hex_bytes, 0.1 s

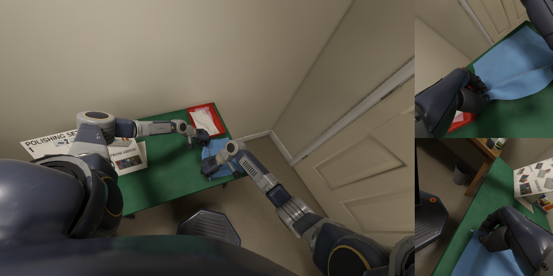R 14 716 248, 0 100 -1, -97 0 -26, 0, tips 15 43 122, 21 57 124, 4 58 124, -12 54 121, -28 57 109. L -24 714 428, 0 100 0, -94 0 -34, 0, tips 17 -45 122, 21 -58 124, 4 -59 125, -12 -56 122, -28 -58 109. Base. Head 12 56. Camera 758, 0 83 56, 100 0 0

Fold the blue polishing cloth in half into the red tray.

8037EC7AE800800800FFF8008008008008008008008008008008008008008008008007F87B1800800800FFF800800800800800800800800800800800800800800800800800800800800
